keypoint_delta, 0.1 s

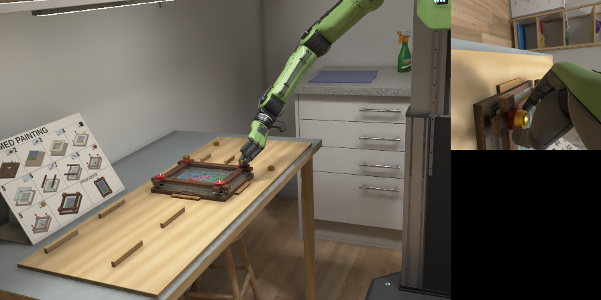R 16 571 1673, -68 73 -6, 8 -1 -100, 16, tips 15 25 124, 15 69 125, 7 43 73, -10 41 66. Base. Camera 648, -2 30 95, 100 7 0

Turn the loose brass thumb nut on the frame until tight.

R507510513483482466489482482t500505500i500495500m500500501r500500500
